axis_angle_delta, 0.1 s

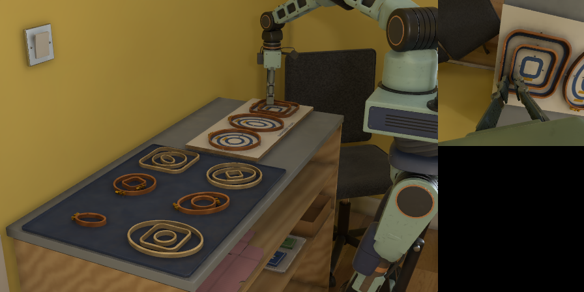R 565 -414 41, 1 0 -100, -43 90 0, 14. Base. Camera -182 1519 693, 41 -83 -38, -90 -44 0

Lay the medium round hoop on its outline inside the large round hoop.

position: 0.0 0.0 0.7; rotation: -0.52 -0.85 0.01 0.1
base: 0.0 0.0 0.0
